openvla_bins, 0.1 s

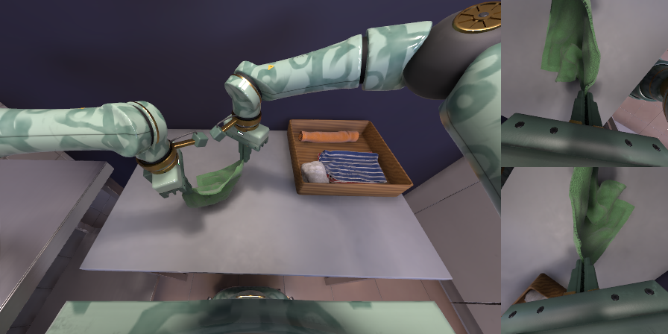R -17 -31 503, -5 63 78, -83 -46 32, 3. L -165 56 434, 8 56 82, 31 77 -56, 3. Base. Head 0 52. Camera 1337, 0 -62 -79

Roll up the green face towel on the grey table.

134 128 115 128 137 139 0 129 123 118 127 131 132 1 128 128 128 128 128
